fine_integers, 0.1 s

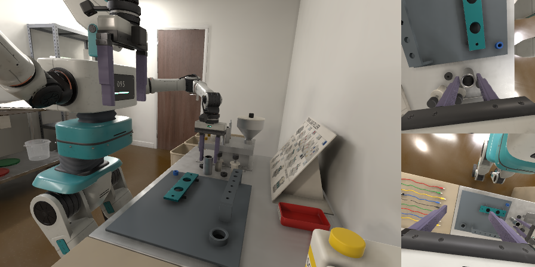R 331 -252 347, 0 0 -100, 0 100 0, 128. L 475 142 70, 0 0 -100, -100 7 0, 52. Base. Camera 618 -711 394, -21 95 -24, 97 22 6
33069,-25229,34736,-11,-31405,-5,12800,47515,14210,6977,-21359,23022,79,5201,0,0,0

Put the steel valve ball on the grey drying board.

33049,-25234,34748,-10,-31408,-6,12800,47481,14303,9877,-21347,23010,81,5201,-3,0,0
